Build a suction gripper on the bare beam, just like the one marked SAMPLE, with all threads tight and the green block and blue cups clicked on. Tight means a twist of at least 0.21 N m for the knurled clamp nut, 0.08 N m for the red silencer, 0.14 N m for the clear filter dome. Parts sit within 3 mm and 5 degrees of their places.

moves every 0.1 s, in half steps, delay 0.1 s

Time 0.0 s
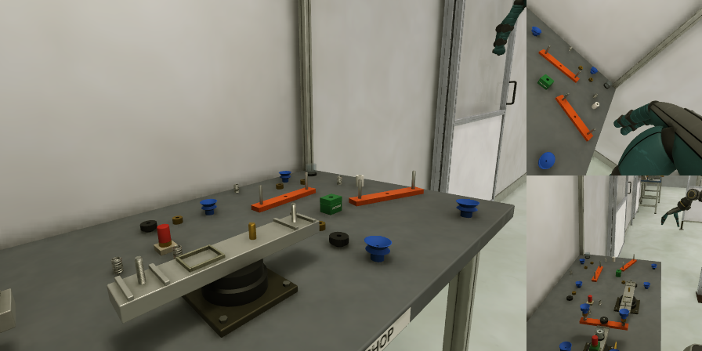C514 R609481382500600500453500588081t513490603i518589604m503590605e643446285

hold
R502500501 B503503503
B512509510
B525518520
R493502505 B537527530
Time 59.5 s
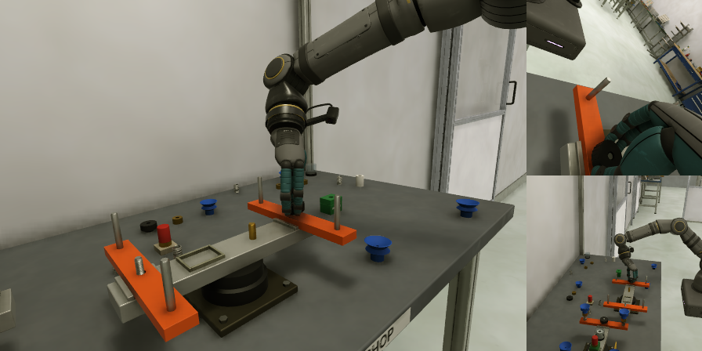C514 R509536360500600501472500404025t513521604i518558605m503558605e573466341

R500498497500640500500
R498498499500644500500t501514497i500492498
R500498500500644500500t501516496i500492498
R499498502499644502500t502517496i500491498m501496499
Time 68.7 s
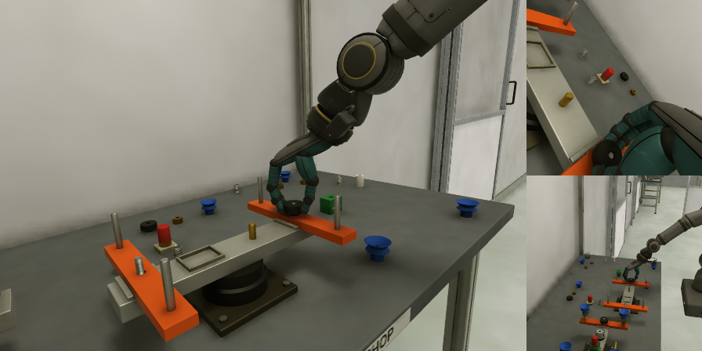C514 R509536359500600499421501562024t512522604i518558605m503559605e586448307

R499500502502580497500
R500500503502600497500e454510484
R499498504504620498500
R499498504504634498500t503513497i499490497m500493498
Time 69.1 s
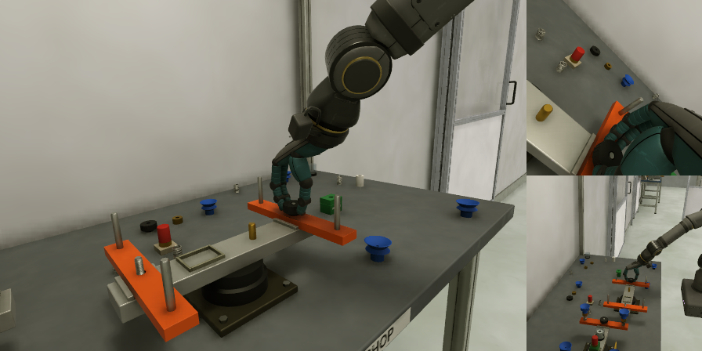C514 R509536359500600498458502591024t512522604i518558605m503559605e580449305

R499498504504640498500
R500498503502644497500
R500500503501644496500
R502500501501644496500
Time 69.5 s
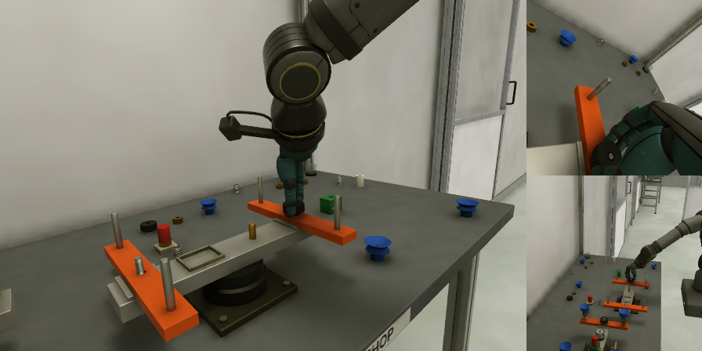C514 R509536360499600499534501594024t513521604i518557605m503557605e564455304

R502500501500644497500
R502500501500644497500
R502500501500630497500
R502498501500606497500
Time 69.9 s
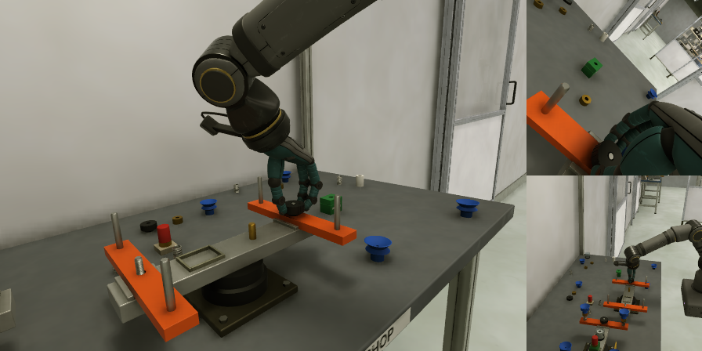C514 R509536360499600500591501540024t513521604i518557605m503557605e550468310

R500498500500572497500
R500498500498540499500
hold
hold
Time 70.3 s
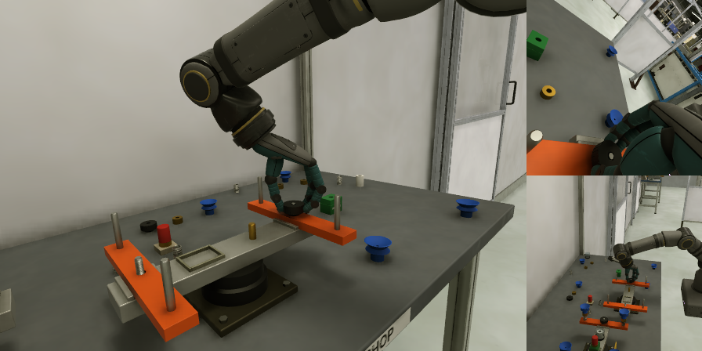C514 R509536360499600500600501501024t513521604i518557605m503558605e546473314

hold
Rt501511498i499493499m500496499
Rt500504500i500498500m500499500
Rt500499500i500501500m500501500
R500500500500492500500t500499500m500501500
R501500498500454500500t500498500i500501500m500502500
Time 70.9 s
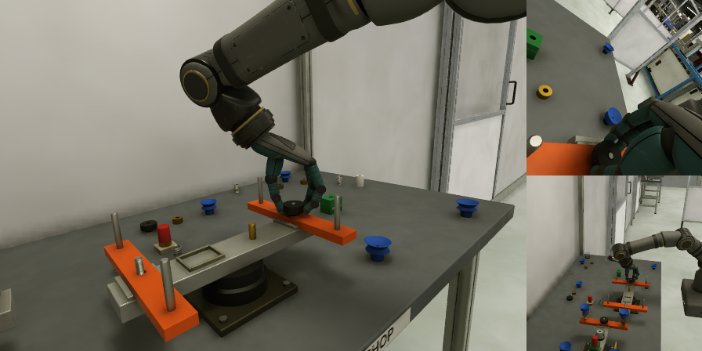C514 R509536360500600500600500500027t513520605i518559605m503559605e546473314

R501500498500410500500t500497500i500502500m500502500
R501498498500374500500t500495500i500505500m500505500
R501498498501358498500
R501498498501352498500i500503500
